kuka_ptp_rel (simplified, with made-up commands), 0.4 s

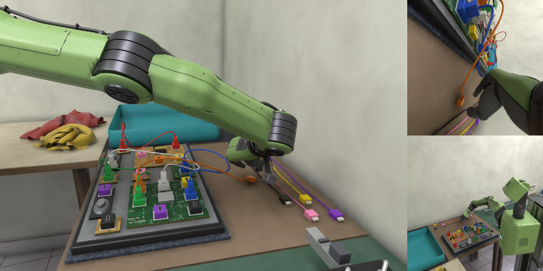R joints -40 83 41 71 6, 330 -687 51, 68 -26 -69, 33 94 -2, 16, tips 15 25 124, 15 68 125, 6 44 74, -10 40 66. Torso joints 613. Base. Camera -331 -701 359, 93 19 -32, 20 -98 -1

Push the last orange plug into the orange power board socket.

PTP_REL {A1 1.97, A2 -3.94, A3 2.74, A4 -6.56, A5 -2.39}
GRIP(15.5)
